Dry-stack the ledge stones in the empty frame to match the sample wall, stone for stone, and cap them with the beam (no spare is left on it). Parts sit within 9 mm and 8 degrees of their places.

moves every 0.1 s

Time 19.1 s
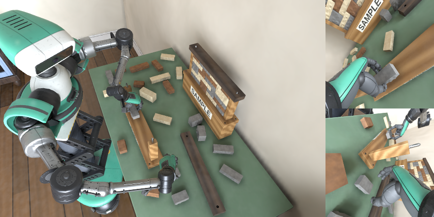C551 R513740351545588517464500593064t515507624i524586626m506586625r490540567l479539559e424675311 L460741442481597513409488461038t515480624i523427625m506427625r490457556l478458551e450674509

hold
R500509501t500505500i500496500m500495500 L500504502500500499500
R500517501 L500509505499501498500
R500523500t500505500i500496500m500495500 L499511506499501498500
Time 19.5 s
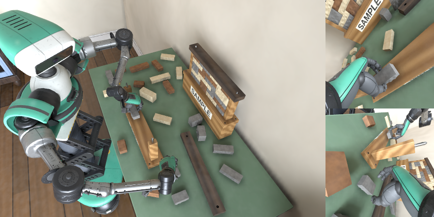C551 R513745351545588517464500593056t515511624i524583626m506582625r490540567l479539559e425676311 L461744443483598512408489461038t515480624i523427625m506427625r490457556l478458551e449675510

R500525500t500504500i500495500m500495500r500500499 L499509505500501498500
R500522500t500504500m500495500 L499506504
R500515500t500504500i500495500m500495500 L500503503
R500508499t500504500i500495500m500495500e500508502
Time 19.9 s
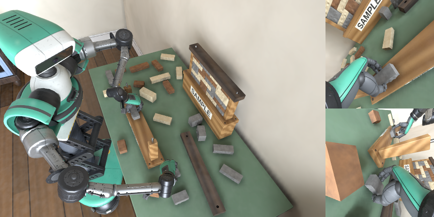C551 R513753351545588517464500593046t515516624i524577626m506576625r490540566l479539559e426681313 L461747445484598513408490462038t515480624i523427625m506427625r490457556l478458551e448676512

R499504500t500504500i500494500m500495500
Rt500504500i500494500m500499500 L499499500
Rt500499500i500497500m500501500
Rt501514498i499494499m500493498r500500499l500500499 Lt502463487
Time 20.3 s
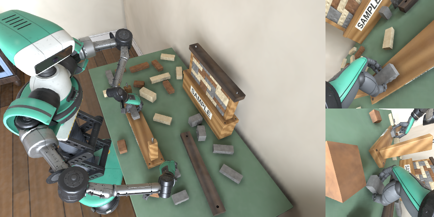C551 R513754351545588517464500593042t515517625i524573626m506575625r490540566l479539559e426683313 L460747445484598513408490462038t515480624i523427625m506427625r490457556l478458551e448676512

Rt502529493i499487497m500486496r500500497l500500498
R500498500t504539487i498481495m499482494l500500497 L500500500t501471491i499515496m500515495
R499487500500502500500r500500497 Lt501490498i500505499m500505499
R499474500500504499500t504538486i498479494m499480493r500500497l501501498 Lt501500500i500499500m500499500
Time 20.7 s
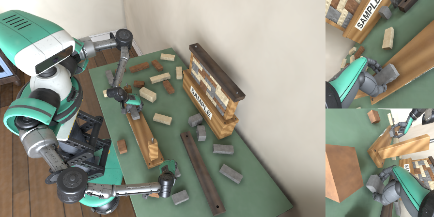C551 R513751351545588516466500594038t515520624i523573626m506573625r490540562l479539556e425682313 L461747445484598513408490462040t515481624i524426625m506427626r490457556l478458551e448676512

R498460501500510499500r500500497l501501498 L499499500t501501500i500498500
R496452502500515500500r500500497l500501498 L499498500t500501500i500498500m500498500
R493448502500518500500e477473482 L499491500t500501500i500498500m500498500
R491448502500518500500r500501497l500500498 L501483500t500506500i500495500m500495500r500501501l500501501
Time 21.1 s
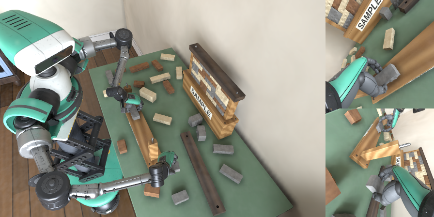C551 R511731351548588505488501599038t515520624i524572626m506573625r491540559l479540554e417673305 L460745445484598513408490462045t515483624i524423626m506424626r490457556l478458551e448675512

R488450502501518500500 L507473502t500510500i500490500m500490500r500501502
R486451504501519500500l500501498 L516467505t500509500i500490500m500490500r500502506l501502505
R483453506501519500500r499501499 L528469510500501500500i500495500m500494500r500501504l501501503e492481514
R480455510500518500500 L538474517500502499500l501501505e489483517
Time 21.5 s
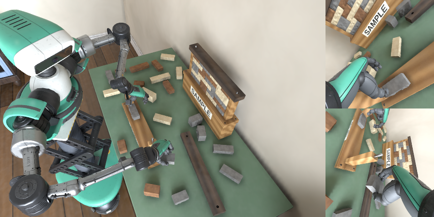C551 R506713352548587494512500599038t515520624i524572626m506573625r490541557l478541552e405665300 L467733447484598513408490462064t515493624i524414626m506414626r490459561l478460555e446669516

R477459515500518500500 L541479525500504499500r500502503l500501504e485488521
R475463520501519501500r500501499l500501499 L539483532501506498500r500502503l500501504
R473467525501519501500 L533486540501507498500r500501503l500500502
R472472530501519500500e495486501 L527489545501507498500
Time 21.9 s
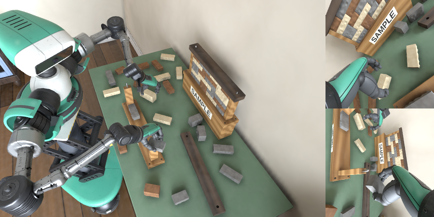C551 R494695361544587479542500591038t515520624i524572626m506573625r490542556l478542551e399661298 L485725463487598515405492471065t515493624i524414626m506414626r490461564l478461559e438666526

R473481535500519500500 L523492548501507497500r500499501
R474489539500518501500 L520495550501507497500r500499501
R477501540501518501500 L519497550501507498500r500499501e466502525
R481512539501519500500 L519499550501507498500t500499500e467502521
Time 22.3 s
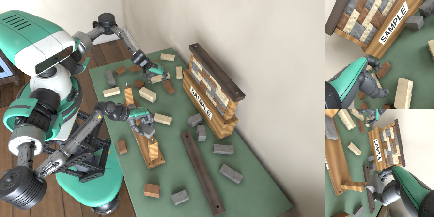C551 R484692375538587469562500578038t515520624i524572626m506573625r490542556l478542551e403653301 L493723482491598517402495480065t515493624i524414626m506414626r490460565l478461559e424667539

R489525533501519500500 L520500550501507498500r500500501
R496535526501519501500 L522502550501507498500
R503544516501519501500 L525504547500507498500
R508547508500518500500 L528503545500507497500
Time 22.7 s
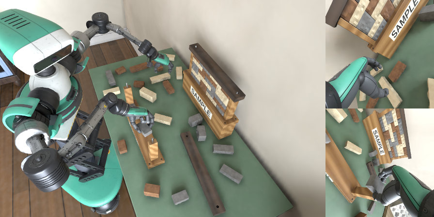C551 R482709386526587459584500555038t515520624i524572626m506573625r490542556l478542551e419648312 L504724506496598519400498492064t515493624i524414626m506414626r490460566l478461559e413669544

R508549503500517500500e532513523 L530504544501507497500
R507550501501514500500e528515522 L532505542501507498500e504501499
R505551500501509500500e521520516 L535508539500505498500e512499495
R503549500e516521512 L537509537500503498500
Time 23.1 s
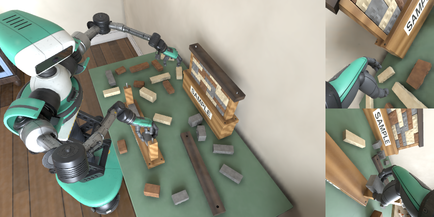C551 R484728386519587456592500540038t515520624i524572626m506573625r490542556l478542551e431655321 L517726522500598519400500500064t515493624i524414626m506414626r490460566l478461559e414670544

R501543499500500500500 L535518533
R500531499 L532524528
R499516500 L522527518
R499504500 L511525508
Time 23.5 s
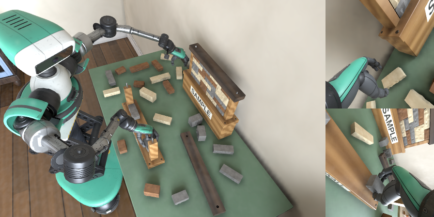C551 R485742386519587455592500540038t515520624i524572626m506573625r490542556l478542551e435662323 L531737534501598519400500501064t515493624i524414626m506414626r490460566l478461559e423672539

L503516502
R499499500 L500505500
hold
R500499500
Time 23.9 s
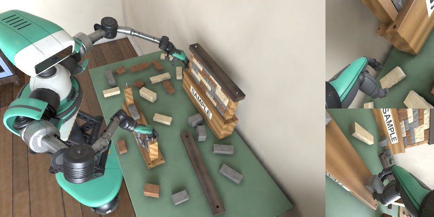C551 R484742386519587455592500540038t515520624i524572626m506573625r490542556l478542551e435662323 L531740535501598520400501501064t515493624i524414626m506414626r490460566l478461559e425673538

hold
hold
hold
R500498500
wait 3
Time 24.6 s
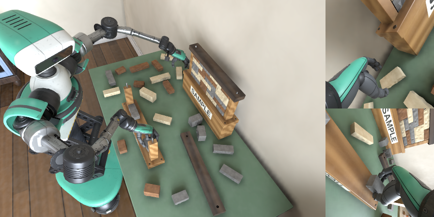C551 R485742386519587455592500540038t515520624i524572626m506573625r490542556l478542551e435662323 L531740534501598520400501501064t515493624i524414626m506414626r490460566l478461559e425673538

R501504497501500500500 L500508500t500495500i500504500m500505500
R502509493502500501500 L501517500
R503510492502500501500 L501523500500499500500t500495500i500504500m500505500
R503508493502500500500 L500525501t500496500i500505500m500506500
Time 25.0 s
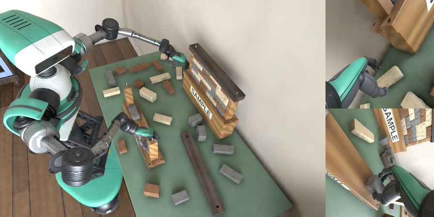C551 R485745384519588457592500540038t515520624i524572626m506573625r490542556l478542551e434664321 L531745534501598520400501501056t515489624i524417626m506418626r490460566l478461559e426675537

R502505495 L500521501t500496500m500506500
R501503497 L500515500t500496500i500505500m500506500
L499508500t500496500i500505500m500506500
L499504501t500496500i500506500m500506500
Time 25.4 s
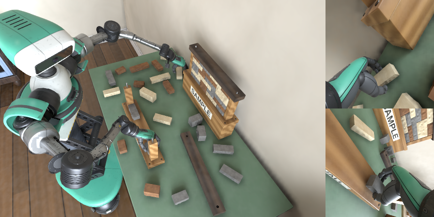C551 R486747383519589458592499540038t515520624i524572626m506573625r490542556l478542551e433665320 L532753535501598520400501500044t515483624i524424626m506425626r490460566l478461559e427677536

Lt500496500i500506500m500501500
Lt500501500i500506500m500499499
Lt501486498i499506499m500508498r500500499
Lt502472493i499513497m500515495r500500497l501500497
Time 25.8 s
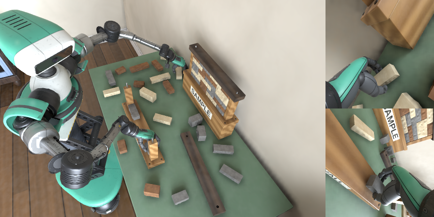C551 R486747383519589458592499540038t515520624i524572626m506573625r490542556l478542551e433665320 L532753535501598520400501500040t515483625i524428626m506427625r490460566l478461559e428678536

Lt504460486i498518494m499519493
Lt504461487r500500497
R500500500t502520495i498489497m500490497 L500493499t504461486i498519494m499520493r500500497l501500498
R500501500t500501500i500499500m500499500 L499480498r500500497l501500498
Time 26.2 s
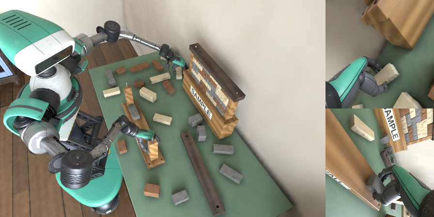C551 R486747383519589458592499540038t515519624i524572626m507573625r490542556l478542551e433665320 L531753535501598520400501500037t516481624i523428625m506428625r490460562l479461556e427677536

Rt500499500i500501500m500501500 L497465493500499499500r500500497l500500498e492485507
Rt500499500i500502500m500502500 L494453486500497499500t503462486r500500497l500500498
R498493499t500499500i500502500m500502500e499494500 L489451477500496500500
R499485499t500498500i500503500m500502500 L485456468500495501500r500499498l500499498
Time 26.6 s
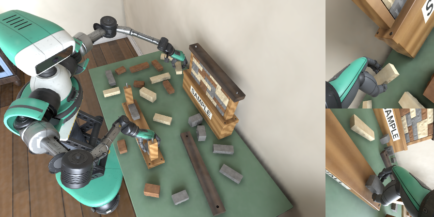C551 R486748383519589458592499540043t516517624i524575626m507575626r490542556l478542551e433664320 L530738531501598520400502497037t516481624i524428625m506428625r491460559l479461554e423671539

R498474501501498501500t500493500i500507500m500508500r500500503l501498502 L482463461500495501500
R495464502503494502500t500489500i500512500m500512500r500499504l500499502 L481469456500495500500
R491456503505489502500t500492500i500509500m500509500r500498508l500499504e475480480 L480474452500495500500r499499499l500499499
R486450504506485503500r500499506l500499503e468479478 L480478450500496501500e504494497
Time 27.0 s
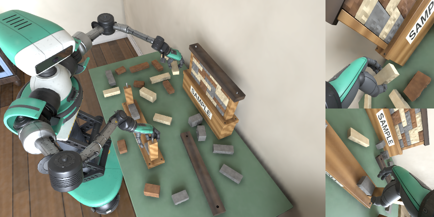C551 R484733384520591464588499548063t515507625i524586626m507586626r490541561l478541553e426658314 L521723511499598520401502489037t516481624i524428625m506428625r490459557l479459552e422668540

R483447504506484504500l501498504 L480481449500496501500e513491491
R482447501506484505500r500500502l501498503 L480485448500495501500r500499499l500499499e515489489
R484451491506483506500t500501500r500500502l501499504 L480488447499495500500
R487456477506483506500l500500502 L479491447499495500500
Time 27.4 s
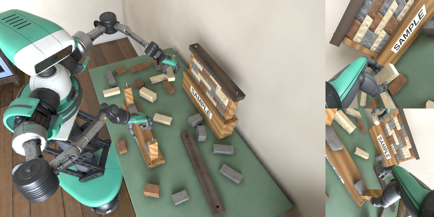C551 R478713385522594475576500565065t516506624i524587626m507587626r490540565l479539557e410652304 L513717492498598520401501483037t516481624i524428625m506428625r490458556l478458551e427664536

R492469464506484507500 L476496448500495501500
R501483452505484507500l500500501 L474497449500495501500e523493478
R507498446504483507500 L472501452500495501500e522493477
R511510445504483508500 L469505455500496500500e520497478
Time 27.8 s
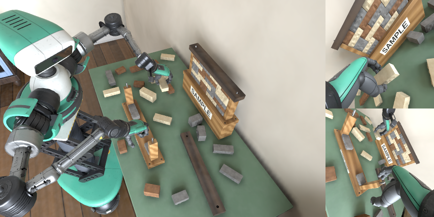C551 R476703366516598490554500584064t516507624i524587626m507587626r490540566l479539560e393661296 L501716468496598519403501475037t516481624i524428625m506428625r490458556l478458551e437662527

R514517447504483508500 L464508459500496500500e518497478
R515522450503483508500 L460512464500495501500
R516526453502483508500 L457514468499495501500
R517531456501483508500 L454516473499495501500
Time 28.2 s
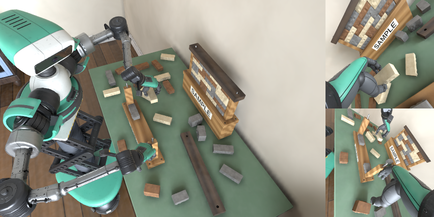C551 R482712345506600498532500595064t516507624i524587626m507587626r490540566l479539560e396664296 L484721451495598518405501468037t516481624i524428625m506428625r490458556l478458551e444662518

R517536463501486506500 L453519478500495501500e514502477
R515541470500492503500e525504508 L453522482500495501500e513490473
R511541479499497501500e519506507 L460523487500496500500e511486473
R506534489e511506504 L472522492500497500500t502462486r500499500e508489477
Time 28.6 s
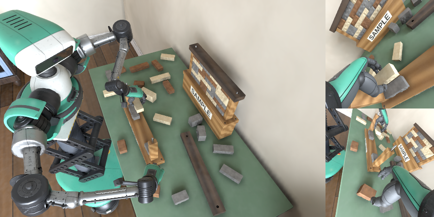C551 R488728332499600500518500598064t516507624i524587626m507587626r490540566l479539560e406665300 L465731443494598518408502462037t516481624i524428625m506428625r490458556l478458551e450660507

R501524496 L484518496500498501500e505494484
R500510499 Le502496492
hold
R500500501
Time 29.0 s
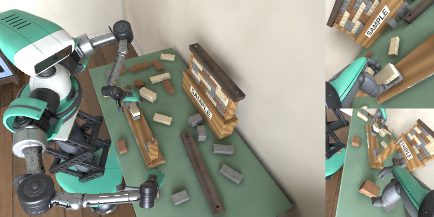C551 R489735331500600500518500598064t516507624i524587626m507587626r490540566l479539560e408667301 L461736442493598518408501460037t515481624i524428625m506428625r490457556l478458551e451659502

L500498500
hold
hold
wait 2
R500508500t499505500i500496500m500495500 L498504503
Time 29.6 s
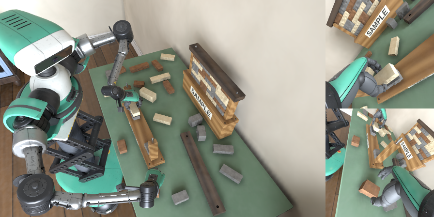C551 R489735331500600499518501598064t516507624i524587626m507587626r490540566l479539560e408667301 L461735442493598518408501460037t515481624i524428625m506428625r490457556l478458551e451659503

R501517500 L497509505501500500500
R501524500i500496500m500495500 L498511505
R501526499t500504500i500496500m500495500 L499509504501501500500
R500522499t500504500i500495500m500495500 L498506504
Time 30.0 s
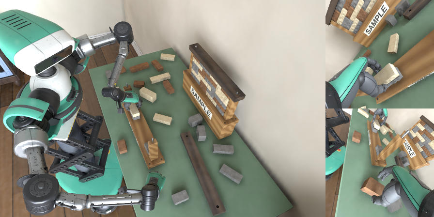C551 R489744331500600499518501598054t515512625i524582626m507580626r490540566l479539560e410670302 L461740444493598519408501461037t515481624i524428625m506428625r490457556l478458551e451661503

R500515500t500504500i500495500m500494500 L498502503
R500508501t500504500i500495500m500494500 L499500501
R499504501t500504500i500494500m500499500
Rt500504500i500494500 L500499500
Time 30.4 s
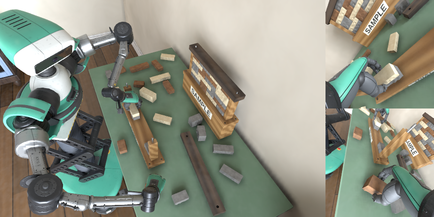C551 R489749331500600499518501598043t515517625i524575626m507575626r490540566l479539560e411671302 L460741445493598519408501461037t515481624i524428625m506428625r490457556l478458551e451661503

Rt500504500i500497500
Rt501506499i499495499m500495499l500500499
R500500499t502521495i498488497m499488496r500500497l500501498
Rt503533489i498481495m499482494l501500497
R500498500t504537487i498480494m499482493r500500497l501501497 L500500500t501470491i498515496m500516494
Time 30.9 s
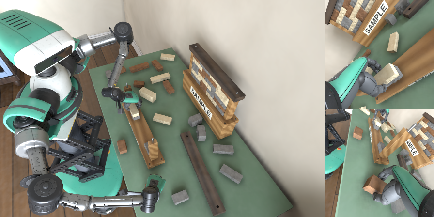C551 R489749331500600499518501598038t515520624i523573625m506574625r490540564l479539558e411672302 L460741445493598519408501461037t515481624i524428625m506428625r490457556l478458551e451661504

R498488502i498478494m499481494r500500497 Lt500490498i499505499m500506498
R496476505500501500500r500500497l501500498 Lt500501500i500499500m500499500
R491466514500504500500t503537487r500500497l500500498e482488492 L500499501i500498500
R484461523500508500500i498479494r500500497l500500498e476485490 L500497501t500501500i500498500m500498500
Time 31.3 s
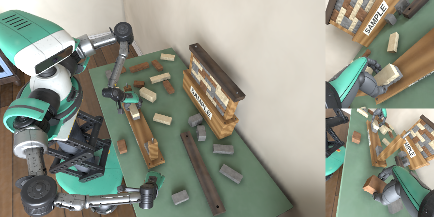C551 R488741333500600499521501598038t515520624i523573625m506573625r490540561l479540555e407669300 L461741445493598519408501461042t515484624i524427625m506427626r490457556l478458551e451661504

R479464532500511500500 L499490500t500501500i500498500m500498500
R477469537501513499500r500501497l500501498 L500483500t500504500i500495500m500495500r500501501l500501501
R475477541501514500500 L506479503t500509500i500490500m500490500r500501504
R477480543501514500500 L516477507t500509500i500489500m500489500l501502505
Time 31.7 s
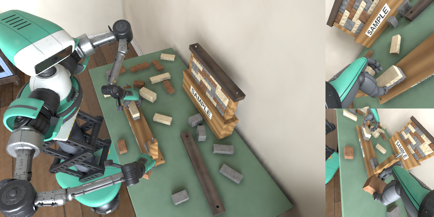C551 R478728348500600499539501592038t515520624i523573625m506573625r490541557l479541552e395667296 L462735445493598519408501461052t515488624i523421625m506421626r490458558l478459551e450659506

R479484546501514500500r499501499l500501499 L529485515i500493500r500501507l501501504e489490518
R481486548501514500500e496497499 L539495522t500502500l501501506e487493524
R483490549500514501500e506491502 L542502529r500501505
R487492550501515501500r500501499e516486505 L541504533500499499500t500499500r500500502l500501503
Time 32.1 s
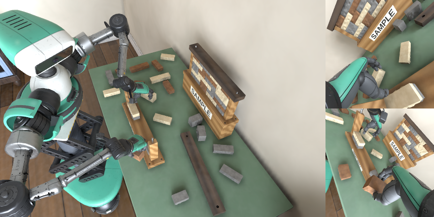C551 R470722368501600499557501582038t515520624i523573625m506573625r490542557l478542552e393665296 L477731454493598519408501461065t515494624i524414625m506413626r490460565l479461558e445656515

R489499552501515501500e528486509 L536507538499496499500r500500501
R493500552501514500500e537480516 L533505541498492499500l500500501
R497503552501514500500e544479521 L528502545498490498500
R500506551500515500500e550482528 L522501548498489498500
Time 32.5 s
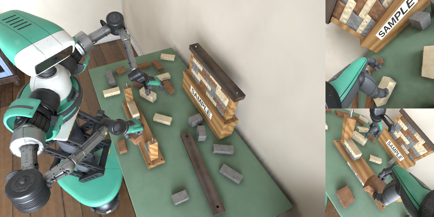C551 R467723390500600499573501568038t515520624i523573625m506573625r490542556l478542551e408657302 L491733471492598516412501452064t515493624i524414625m506413626r490460566l479461559e438658525

R501508551500515501500e553485536 L518498550498489498500
R503511550501515501500e552491542 L514497551498489498500
R505514548501515500500e550500547 L512496552498488498500
R506518544501515499500e543506547 L510495552499488498500
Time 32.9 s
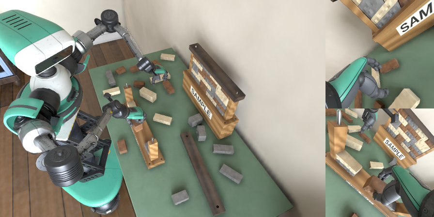C551 R468728412499600499586501551038t515520624i523573625m506573625r490542556l478542551e430654320 L498732493492599511422501438064t515493624i524414625m506413626r490460566l479461559e428660535

R504521531501512499500e531511538 L507495552499489499500
R503519517501509500500e518512523 L506494552498489499500
R501511505500505500500e508508510 L504494552498489498500
R500503500500502500500e502503502 L503493552499489497500
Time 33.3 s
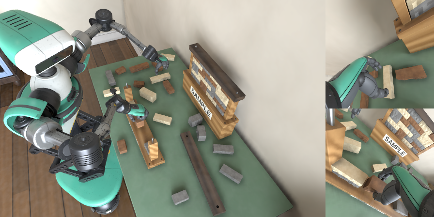C551 R470736421500600499592501539038t515520624i523573625m506573625r490542556l478542551e440658332 L500730516492599507433500426064t515493624i524414625m506413626r490460566l479461559e418663542

L503494552499488498500
L503495552499488498500
R500499500 L503496553499489498500
L503496553500489498500
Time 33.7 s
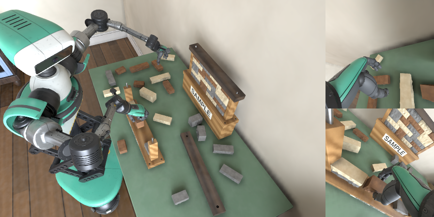C551 R470737421500600499592501539038t515520624i523573625m506573625r490542556l478542551e440658332 L502728539494600503447500415064t515493624i524414625m506413626r490460566l479461559e411666545

L504497552500488498500
L506499552499488497500
L509503552499489497500e507497498
L512507550500489497500
